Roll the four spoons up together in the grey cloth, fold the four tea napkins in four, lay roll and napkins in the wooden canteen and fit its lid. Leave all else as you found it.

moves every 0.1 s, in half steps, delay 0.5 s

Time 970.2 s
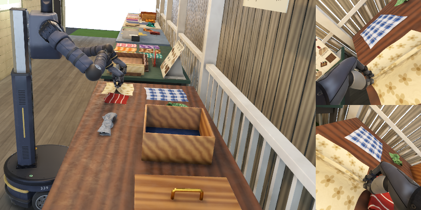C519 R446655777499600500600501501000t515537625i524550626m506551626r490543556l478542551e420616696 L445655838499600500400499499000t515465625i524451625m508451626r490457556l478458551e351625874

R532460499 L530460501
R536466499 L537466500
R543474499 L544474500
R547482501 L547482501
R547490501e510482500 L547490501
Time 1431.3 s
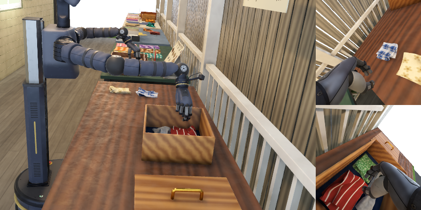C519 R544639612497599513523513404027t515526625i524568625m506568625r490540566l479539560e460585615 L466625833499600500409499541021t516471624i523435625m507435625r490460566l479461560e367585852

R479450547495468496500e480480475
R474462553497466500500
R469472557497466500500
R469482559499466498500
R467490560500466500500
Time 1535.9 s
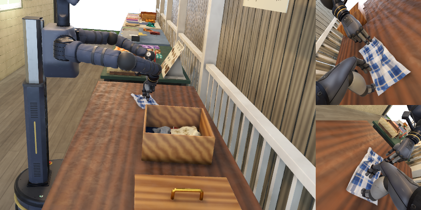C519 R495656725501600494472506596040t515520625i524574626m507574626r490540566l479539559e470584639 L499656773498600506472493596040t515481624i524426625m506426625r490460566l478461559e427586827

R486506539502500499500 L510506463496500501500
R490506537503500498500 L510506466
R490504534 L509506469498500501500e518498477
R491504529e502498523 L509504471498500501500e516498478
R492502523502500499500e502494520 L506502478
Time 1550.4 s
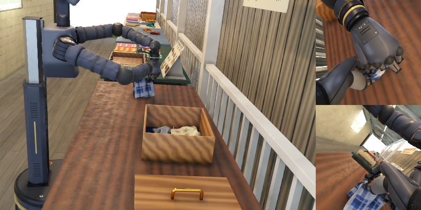C519 R478640764488587548475450583000t512537625i524551625m508552626r490543556l478542551e468604647 L498640771483587547475451583000t514464625i525450625m506449624r489457556l478458551e439568811

R509514471 L509514471
R507514473 L510514473e515502470
R507516473 L509512471e515504470
R507516473 L509514471
R506516471 L509516474
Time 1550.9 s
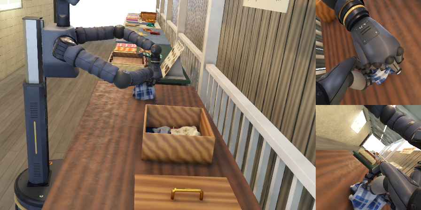C519 R480644757488586549475450583000t512537625i524551625m508552626r490543556l478542551e466607641 L500644764483587547474450583000t514464625i525450625m506449624r489457556l478458551e442570805

R509516471 L509516474
R507516473 L509516474
R507518473 L509516474
R507518473 L507518473
R507518473 L509518474
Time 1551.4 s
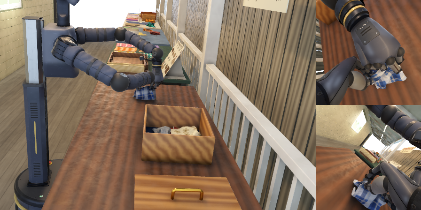C519 R482649748488586549475450583000t512537625i524551625m508552626r490543556l478542551e463610636 L503649755483587547475450583000t514464625i525450625m506449624r489457556l478458551e446573797

R507518473e493504487 L510516473
R506518474e496500488 L509518474
R506518474 L509518474
R507518475 L509518474
R509520474 L509518474
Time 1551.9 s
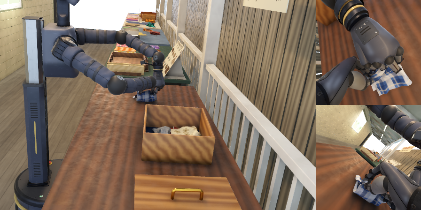C519 R485653740488586549475450583000t512537625i524551625m508552626r490543556l478542551e460613631 L505653747483587547475450583000t514464625i525450625m506449624r489457556l478458551e448577790

R507520475 L508518477
R505520477 L508520477
R505518479 L506518478e500526473
R504514482 L504514482e501526477
R504512485 L503510488e500520483
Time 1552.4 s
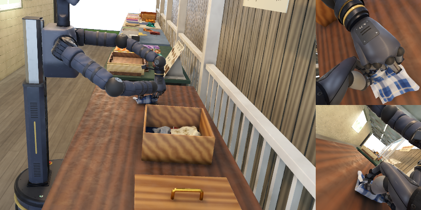C519 R487658733488586549475450583000t512537625i524551625m508552626r490543556l478542551e458614628 L508659740483587547474450583000t514464625i525450625m506449624r489457556l478458551e450582781

R503510490 L504508492e500514486
L502504496e501508492
hold
hold
R499500498
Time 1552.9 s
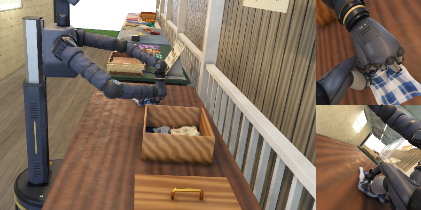C519 R489663727488586549475450583000t512537625i524551625m508552626r490543556l478542551e456616625 L509663734483587547474450583000t514464625i525450625m506449624r489457556l478458551e450588774

hold
hold
Lt502480493m499507497
Rt504514495i498497499m498495497r500499502l500499501 Lt502486495i497504498m499502498r500501502l500501501
Rt503501498i499507500m499506498r500498506l501498505 Lt501499498i500493500m500492500r500501504l501501503
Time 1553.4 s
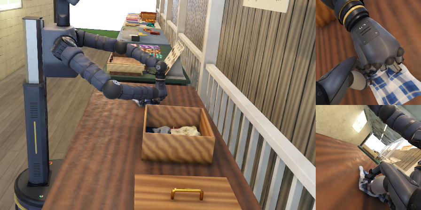C519 R489664726488587549475450583000t512537625i524551625m508552626r490543556l478542551e456617625 L510664733483587547475450583000t514464625i525450625m506449624r489457556l478458551e450590772

Rt503492499i501515501m499512499r500499506l501497506 Lt501508500i500485501m500486501r501504507l501502507
Rt503490500i500515500m500513500r500498508l501498507 Lt500510500i500484500m500486501r500502508l501502506
Rt502489501 Lt500510501i499489500
Rt500495500i500503499l500500502 Lt500504500i499497499l500501502
Rt500499500m500501500l500500501 Lm500499500l500500502
Ri500499500r500500501 Lm500501500r500500501
hold
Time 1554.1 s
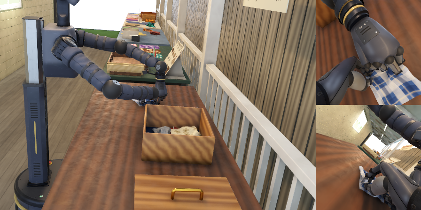C519 R489664726488587549475450583005t514537624i523557625m506557624r490541560l478540555e456617625 L510664734483587547474450583005t515463623i525443626m506443624r490459560l478459554e450590772

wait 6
R500494497 L500494497
R501486494497500500500 L501486494
R501478492 L503478490497500500500e500502500
R502472489494498499500 L503472490494500499500e499506508
R503466488492498499500 L503464498493500497500e501498519
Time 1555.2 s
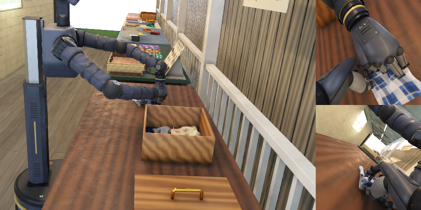C519 R489664726488587549475450583024t515528624i524566625m506566625r490540566l478539559e456617625 L510664733483587547475450583023t515472624i524434625m506435625r490460566l478461560e450590772

R505464489492500499500 L500458507492498496500
R505472494490500497500 L494460526489496495500
R503482498489500498500 L488466545488496497500
R502488503489500498500 L486470557487496495500
R503490505488498497500 L486474559487496495500
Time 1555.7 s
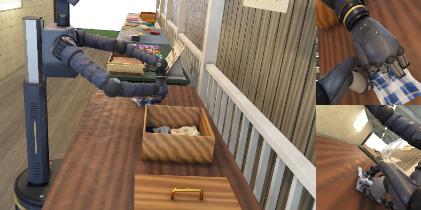C519 R489659724488588546474453584024t515528624i524566625m506566625r490540566l478539559e456613623 L510659731484588545474453584023t515472624i524434625m506435625r490460566l478461560e450590772

R502490503488498497500 L484474560487496495500
R502492503489500498500e513474508 L484474560488496494500
R501492504489500498500 L484474560488496494500
R502492506488500497500 L481474560488496497500e461490570
R505494507488500497500 L479476560488494497500
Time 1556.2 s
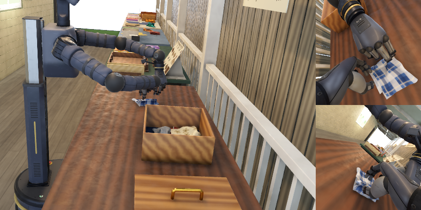C519 R491653723490593537473462588024t515528624i524566625m506566625r490540566l478539559e459607622 L508649741487593534469463588023t515472624i524434625m506435625r490460566l478461560e448587791

R506496508489500498500 L476478559489492495500
R508500511490500497500 L470482558489492495500
R509504513490500497500 L466486556492490496500
R512506513490500497500 L465488554492488496500
R512504513490500497500 L462490554492488496500
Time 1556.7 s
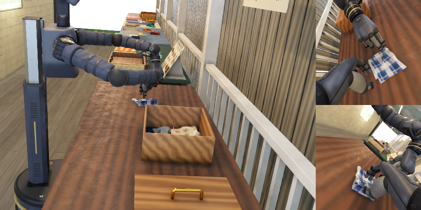C519 R491651723492596525471474592024t515528624i524566625m506566625r490540566l478539559e462601624 L504642758491597522464476590023t515472624i524434625m506435625r490460566l478461560e438585812

R512504513492500499500 L462490554492488496500e437498550
R510506515490500497500 L462488554492488496500e437496545
R509506513492500496500 L464488553492490496500e442494539
R509506513493500497500 L465490550493490497500
R511504512493500497500 L470488544493490497500
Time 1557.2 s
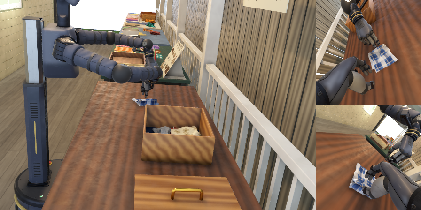C519 R494652726495599516471483594024t515528624i524566625m506566625r490540566l478539559e466598630 L495638773495599513454486588023t515472624i524434625m506435625r490460566l478461560e424586830

R510502510493500497500 L474490539493492497500
R506502508493500497500 L477494534494494499500
R505502507 L481494526496494498500
R505502504497500500500 L487496519
R502502503 L490496514497498500500
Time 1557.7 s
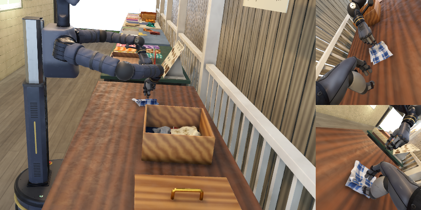C519 R497653730497600508470491595024t515528624i524566625m506566625r490540566l478539559e468595637 L485634788498600505445495583023t515472624i524434625m506435625r490460566l478461560e407585842

R501500502499500498500 L495498506
R500500500 L497500502500498500500
R500500500 L500500500
hold
hold
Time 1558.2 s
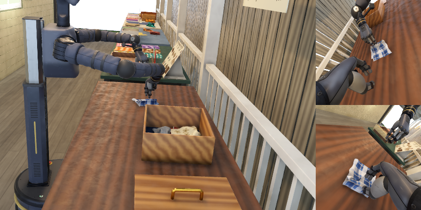C519 R499654732498600504470496595024t515528624i524566625m506566625r490540566l478539559e470594641 L480633795500600501441499580023t515472624i524434625m506435625r490460566l478461560e396585847

hold
R500504497t500493500i500506500m500506500
R501510494
R501514492
R501516492t500498500m500502500
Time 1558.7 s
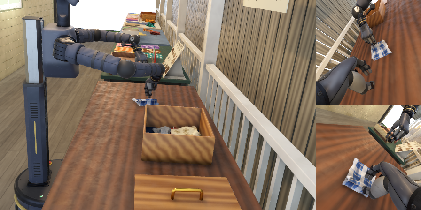C519 R499654732499600503470496595024t515528624i524566625m506566625r490540566l478539559e470594642 L480633796500600500440500580023t515472624i524434625m506435625r490460566l478461560e395585847

R503518493
R502520496e500504503
R502522499
R500522500
R499520498
R500518500
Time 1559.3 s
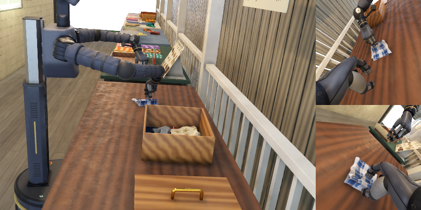C519 R500657730499600503470496595036t515521624i524572625m507572625r490540566l478539559e469596641 L480633796500600500440500580023t515472624i524434625m506435625r490460566l478461560e395585847

R500516500
R500510500
R500504500
hold
hold
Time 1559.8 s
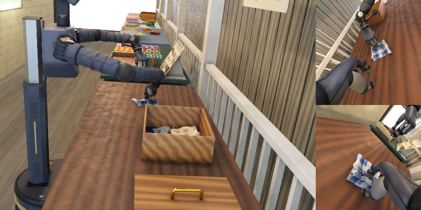C519 R500663730499600503470496595036t515521624i524572625m507572625r490540566l478539559e469598642 L480633796500600500440500580023t515472624i524434625m506435625r490460566l478461560e395585847

Rt500505500i500496500m500496500
Rt500506500i500495500m500495500
Ri500495500m500495500
Rt500505500i500495500m500495500
Rt500504500i500495500m500495500
Rt500504500i500495500m500495500
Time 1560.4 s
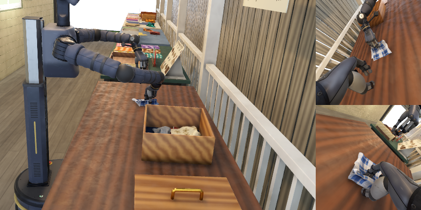C519 R500666730499600503470496595036t515521624i524572625m507572625r490540566l478539559e469600642 L480633796500600500440500580023t515472624i524434625m506435625r490460566l478461560e395585847

Rt500504500i500495500m500495500
Rt500504500i500495500m500495500
Rt500504500i500494500m500495500
Rt500505500i500494500m500494500
Rt500505500i500494500m500494500
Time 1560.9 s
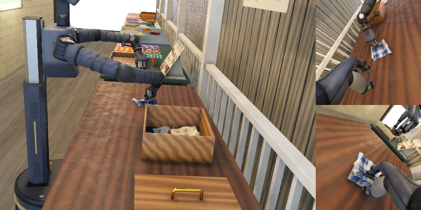C519 R500666730499600503470496595021t515528624i524565626m507565625r490540566l478539559e469600642 L480633796500600500440500580023t515472624i524434625m506435625r490460566l478461560e395585847

Rt500505500i500494500m500494500
Rt500505500i500494500m500494500
Rt500506500i500493499m500494500
Rt500507499i499493498m500493499
Rt500508498m499495498
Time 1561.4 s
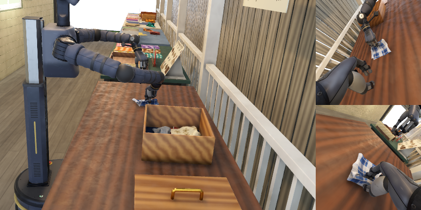C519 R500666730499600503470496595008t515534625i524557626m507557626r490540566l478539559e469600642 L480633796500600500440500580023t515472624i524434625m506435625r490460566l478461560e395585847

Rt501517494i497492497m498491495r500500498l501500499
Rt502525491i496489495m498488493r500500497l501500497
Rt503527490i496487495m499487493
Rr500500497
Rm497487493r500500497l501501497
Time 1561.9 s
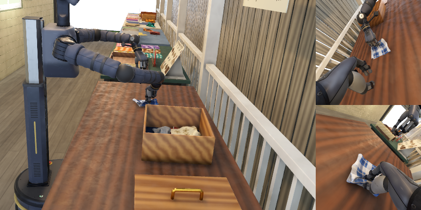C519 R500666730499600503470496595001t515535626i525551626m507552628r490540566l478539559e469600642 L480633796500600500440500580023t515472624i524434625m506435625r490460566l478461560e395585847

Rt502528490
Rr500500497
Ri494490496r500501497l500500498
Rt503528489m498486492l500500498
Rr500501497l500500498
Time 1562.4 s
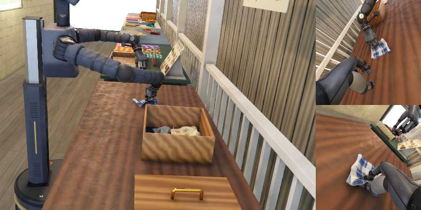C519 R500666730499600503470496595000t516536626i527549625m509551627r490540563l479539557e469600642 L480633796500600500440500580023t515472624i524434625m506435625r490460566l478461560e395585847

Rl500501498
Rr500501498
hold
Rr500502499l500501499
hold
Rl500501500
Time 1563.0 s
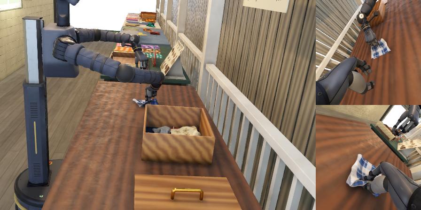C519 R500666730499600503470496595000t514536626i526548625m507552627r490541558l479540552e469600642 L480633796500600500440500580023t515472624i524434625m506435625r490460566l478461560e395585847

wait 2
R498494501
R500486503
R498480504
R496474505
R497468507
R497462510497500500500e507474507
R496458515e507466507
R494458516496500498500e508470511
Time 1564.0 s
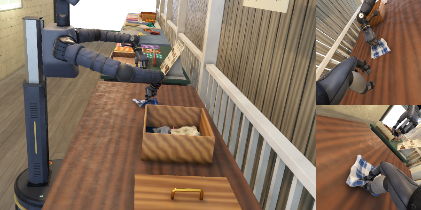C519 R500664730499600503471496596000t514536626i526548625m507552627r490543556l478542551e469599642 L480633796500600500440500580023t515472624i524434625m506435625r490460566l478461560e395585847

R494458516494500499500e507472513
R494458516494500499500
R497456512493502497500
R499454508493504497500
R501456502494506499500
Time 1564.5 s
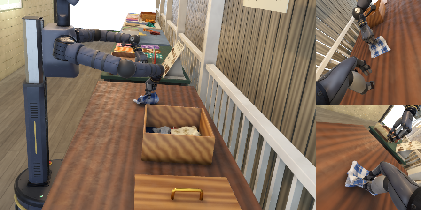C519 R499655733499600502470498595000t514536626i526548625m507552627r490543556l478542551e470593643 L480633796500600500440500580023t515472624i524434625m506435625r490460566l478461560e395585847

R503456498497508500500
R504456495497510500500
R505458494497510500500e499466496 Le500498500
R505462494497508500500
R504468495497508500500
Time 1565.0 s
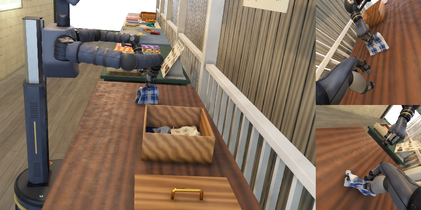C519 R498643736501600496472504596000t514536626i526548625m507552627r490543556l478542551e472585646 L480633796500600500440500580023t515472624i524434625m506435625r490460566l478461560e395585847

R504474495497506500500
R502480496497504500500
R500488497
hold
R500500500
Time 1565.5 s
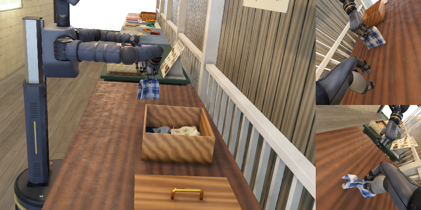C519 R499631735501600493480507598000t514536626i526548625m507552627r490543556l478542551e472577645 L480633796500600500440500580023t515472624i524434625m506435625r490460566l478461560e395585847

hold
hold
hold
hold
hold
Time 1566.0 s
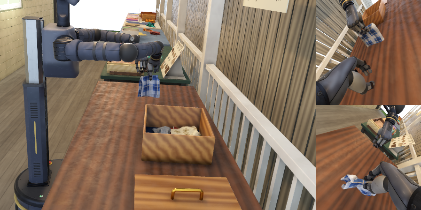C519 R500627734501600491484509598000t514536626i526548625m507552627r490543556l478542551e471574644 L480633796500600500440500580023t515472624i524434625m506435625r490460566l478461560e395585847

hold
hold
hold
hold
hold
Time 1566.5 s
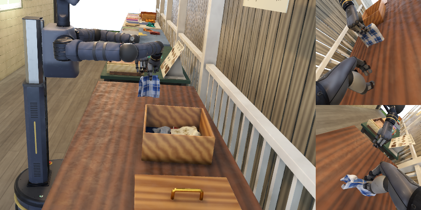C519 R500627734501600491484509598000t514536626i526548625m507552627r490543556l478542551e471574644 L480633796500600500440500580023t515472624i524434625m506435625r490460566l478461560e395585847

hold
hold
hold
R504498495500508500500
R507496490500518500500
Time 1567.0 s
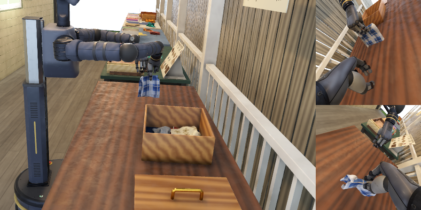C519 R500627734501600491484509598000t514536626i526548625m507552627r490543556l478542551e471574644 L480633796500600500440500580023t515472624i524434625m506435625r490460566l478461560e395585847

R508494484500524500500
R510494480499528498500
R513494481499530498500
R512496482498530501500e492480479
R512494482498530501500e493476483
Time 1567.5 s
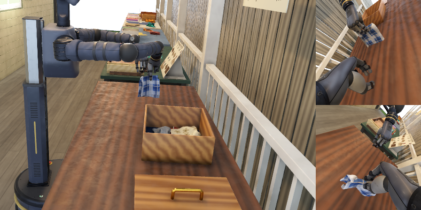C519 R500627734501600491486509599000t514536626i526548625m507552627r490543556l478542551e471574644 L480633796500600500440500580023t515472624i524434625m506435625r490460566l478461560e395585847

R513496481498532501500e493480483
R513494481500532500500e493482483
R512494482500530500500e493482487
R510494480497530500500
R513496481497530500500
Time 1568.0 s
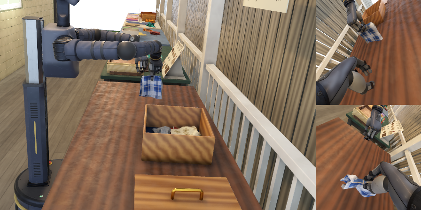C519 R503625729498600491512509599000t514536626i526548625m507552627r490543556l478542551e469570638 L480633796500600500440500580023t515472624i524434625m506435625r490460566l478461560e395585847

R513496481500530500500
R513496481500530500500
R513494481498530501500
R513494481498530501500
R513496481499532498500e494482495
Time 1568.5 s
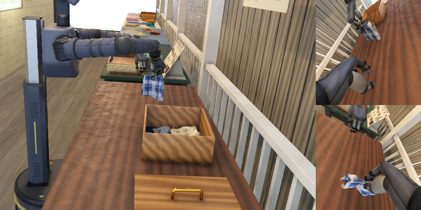C519 R506624724495599491538510592000t514536626i526548625m507552627r490543556l478542551e467565634 L480633796500600500440500580023t515472624i524434625m506435625r490460566l478461560e395585847

R513496481499532498500e493478497
R513496481498530501500
R513496481498530501500
R515498480500530500500
R515498480500530500500
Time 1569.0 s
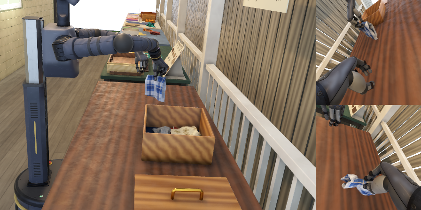C519 R510623718492599492566512575000t514536626i526548625m507551627r490543556l478542551e466561631 L480633796500600500440500580023t515472624i524434625m506435625r490460566l478461560e395585847

R515498480500530500500
R515498480498530501500
R515498480498530501500
R516498481500530500500e499490506
R515498480500530500500e499490506
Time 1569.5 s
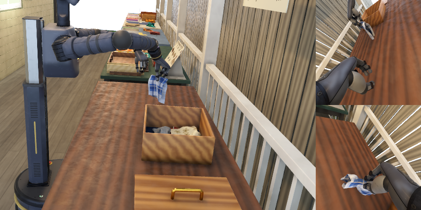C519 R514622713490599494585512552000t514536626i526548625m507551627r490543556l478542551e465557630 L480633796500600500440500580023t515472624i524434625m506435625r490460566l478461560e395585847

R515498480500532500500e500492507
R516498478500532500500e501494509
R518498480500530500500e501494509
R515498480498530501500
R513498481498528501500
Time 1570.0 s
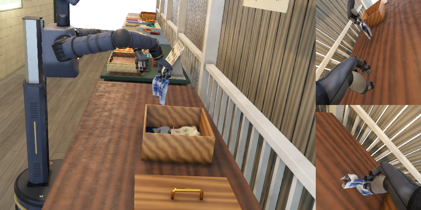C519 R518622708488599497595513528000t514536626i526548625m507551627r490543556l478542551e464556631 L480633796500600500440500580023t515472624i524434625m506435625r490460566l478461560e395585847

R509500489499516498500
R502500496499506498500
R500500500
hold
hold
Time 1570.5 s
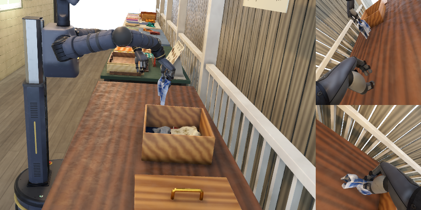C519 R523621701487599501599513495000t514536626i526548625m507551627r490543556l478542551e464554633 L480633796500600500440500580023t515472624i524434625m506435625r490460566l478461560e395584847

hold
hold
hold
hold
hold
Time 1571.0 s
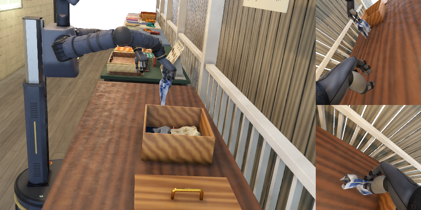C519 R524621700487599501598513487000t514536626i526548625m507551627r490543556l478542551e465554634 L480633796500600500440500580023t515472624i524434625m506435625r490460566l478461560e395584847

hold
R506500491501512502500
R513498481501526502500
R516498478500532500500
R516500478500532500500
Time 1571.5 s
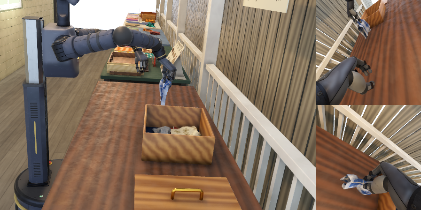C519 R524621700487599501598513487000t514536626i526548625m507551627r490543556l478542551e465554634 L480633796500600500440500580023t515472624i524434625m506435625r490460566l478461560e395584847

R516500478500530500500
R516498478500530500500e503496515
R516498478500530500500e502492516
R516498478500530500500
R515500477500530500500
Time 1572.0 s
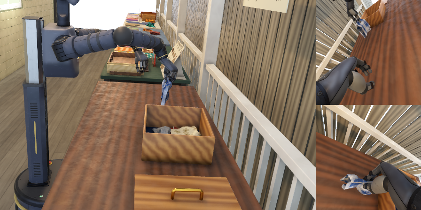C519 R526621697487599504595513472000t514536626i526548625m507551627r490543556l478542551e465554635 L480633796500600500440500580023t515472624i524434625m506435625r490460566l478461560e395584847

R515502477500530500500
R517500476498532501500
R517500476500532500500
R517500476500530500500
R517500473501530502500
